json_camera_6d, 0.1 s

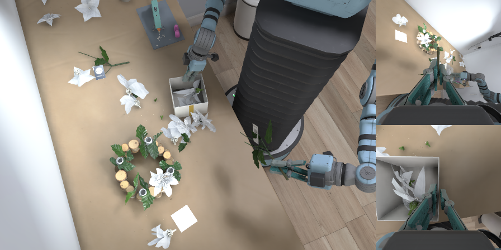R 2 -193 1316, -24 42 88, -18 -91 38, 8. L 256 117 956, -86 -7 51, -21 -86 -47, 2. Camera 1230, -1 -39 -92
{"right": {"position": [0.002, -0.193, 1.316], "rotation": [-0.953, 0.069, -0.294, -0.184, -0.906, 0.382], "gripper": 0.008}, "left": {"position": [0.256, 0.117, 0.956], "rotation": [-0.470, 0.511, -0.720, -0.206, -0.856, -0.474], "gripper": 0.002}}

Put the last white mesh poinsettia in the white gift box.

{"right": {"position": [0.001, -0.205, 1.321], "rotation": [-0.953, 0.069, -0.294, -0.183, -0.906, 0.382], "gripper": 0.005}, "left": {"position": [0.251, 0.117, 0.950], "rotation": [-0.479, 0.436, -0.762, -0.155, -0.897, -0.415], "gripper": 0.000}}
